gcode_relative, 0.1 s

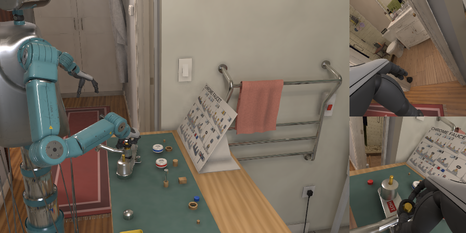R 341 -204 89, -4 42 -91, 99 10 0, 20, tips 17 22 107, 17 71 108, 6 44 67. L 371 336 162, 0 0 -100, -98 -20 0, 96, tips 15 12 123, 21 -106 124, 4 -106 125. Base. Camera -210 -1383 780, 52 76 -39, 83 -55 2

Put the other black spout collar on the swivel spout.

T1 G91 G1 X0.1 Y-0.1 Z-4.2 A0.0 B0.0 C0.0 S17.4
